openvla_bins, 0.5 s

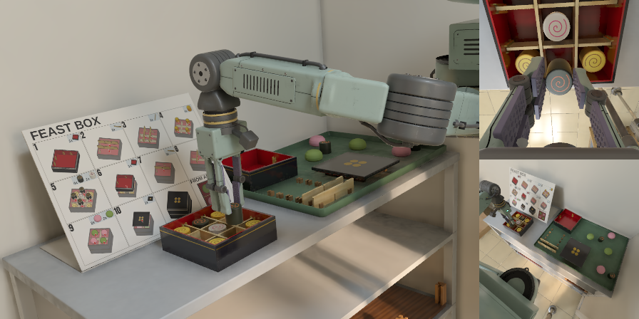R -19 76 1014, 10 96 28, 73 -26 63, 31. Base. Camera 458, -10 -96 -28

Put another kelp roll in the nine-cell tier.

130 141 132 128 127 128 65 128 128 128
